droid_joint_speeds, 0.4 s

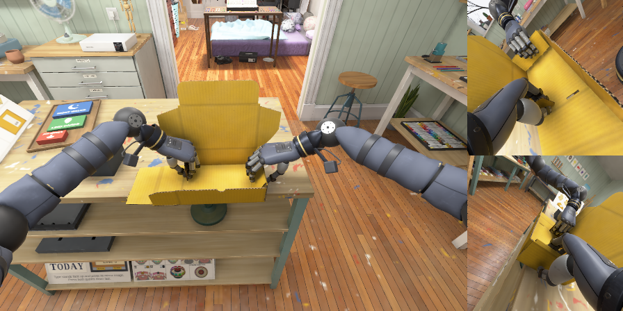R joints 70 41 -76 83 122 -57 -65, 553 -91 35, 2 29 -96, 1 96 29, 27, tips 15 31 123, 20 73 125, 4 74 124, -12 74 121, -27 76 108. L joints 63 35 -58 77 93 -73 -59, 594 132 18, 11 -2 -99, -2 100 -2, 0, tips 16 -42 122, 21 -53 125, 4 -52 123, -12 -50 121, -24 -49 108. Torso joints 627. Base. Head -1 42. Camera 127 -2 506, 75 -1 -66, -2 -100 0

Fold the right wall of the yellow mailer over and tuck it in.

[0.37, -0.03, -0.40, 0.25, -0.54, 0.11, 0.66, 0.51, 0.000, -0.026, 0.003, 0.003, 0.017, 0.001, 0.000, 0.013, 0.003, 0.000, 0.006, 0.000, -0.002, 0.008, 0.003, 0.00, 0.00, 0.00, 0.00, 0.00, 0.00, 0.00, 1.00, 0.000, 0.000, 0.000, 0.000, 0.000, 0.000, 0.000, 0.000, 0.000, 0.000, 0.000, 0.000, 0.000, 0.000, 0.000, -0.002, 0.000, 0.000, 0.000, 0.00, 0.00]
